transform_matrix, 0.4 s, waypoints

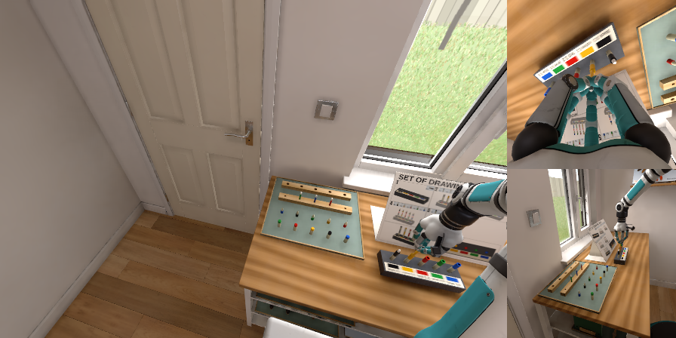R 522 -237 158, 0 0 -100, 99 15 0, 3, tips 0 -10 147, 9 -3 147, 5 8 147, -5 8 147, -9 -3 147. Base. Camera 22 209 845, 70 21 -68, 28 -96 0
matrix: -0.148 0.989 -0.001 0.522 0.989 0.148 0.000 -0.237 0.001 -0.001 -1.000 0.158; gripper: 0.003; thumb: 0.000 -0.010 0.147; index: 0.009 -0.003 0.147; middle: 0.005 0.008 0.147; ring: -0.005 0.008 0.147; little: -0.009 -0.003 0.147
base: 0.000 0.000 0.000

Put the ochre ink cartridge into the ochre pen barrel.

matrix: -0.148 0.989 0.000 0.523 0.989 0.148 -0.001 -0.235 0.000 0.000 -1.000 0.130; gripper: 0.000; thumb: 0.000 -0.005 0.144; index: -0.001 0.000 0.142; middle: -0.002 -0.002 0.140; ring: 0.001 -0.001 0.141; little: -0.001 0.000 0.142
